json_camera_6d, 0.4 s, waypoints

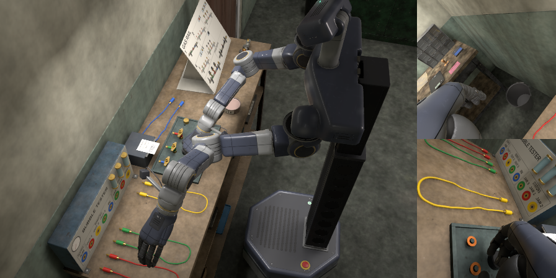R -53 83 1717, 4 63 77, -80 48 -36, 14, tips 17 27 107, 17 67 108, 7 44 74, -10 40 66, -21 39 60. L -148 291 1170, 4 62 78, 59 -64 49, 96, tips 15 12 123, 21 -106 124, 4 -106 125, -13 -107 122, -28 -104 102. Base. Camera 1428, -3 -63 -78
{"right": {"position": [-0.053, 0.083, 1.717], "rotation": [0.601, 0.604, -0.524, -0.799, 0.482, -0.360], "gripper": 0.014, "thumb": [0.017, 0.027, 0.107], "index": [0.017, 0.067, 0.108], "middle": [0.007, 0.044, 0.074], "ring": [-0.010, 0.040, 0.066], "little": [-0.021, 0.039, 0.060]}, "left": {"position": [-0.148, 0.291, 1.170], "rotation": [-0.808, -0.442, 0.390, 0.589, -0.644, 0.488], "gripper": 0.096, "thumb": [0.015, 0.012, 0.123], "index": [0.021, -0.106, 0.124], "middle": [0.004, -0.106, 0.125], "ring": [-0.013, -0.107, 0.122], "little": [-0.028, -0.104, 0.102]}, "base": [0.000, 0.000, 0.000]}

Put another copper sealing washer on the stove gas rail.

{"right": {"position": [-0.054, 0.099, 1.736], "rotation": [0.608, 0.607, -0.512, -0.793, 0.491, -0.359], "gripper": 0.013, "thumb": [0.017, 0.027, 0.107], "index": [0.017, 0.067, 0.107], "middle": [0.007, 0.044, 0.074], "ring": [-0.010, 0.040, 0.065], "little": [-0.021, 0.039, 0.059]}, "left": {"position": [-0.148, 0.292, 1.170], "rotation": [-0.808, -0.442, 0.391, 0.589, -0.644, 0.489], "gripper": 0.096, "thumb": [0.015, 0.012, 0.123], "index": [0.021, -0.106, 0.124], "middle": [0.004, -0.106, 0.125], "ring": [-0.013, -0.107, 0.122], "little": [-0.028, -0.104, 0.102]}, "base": [0.000, 0.000, 0.000]}
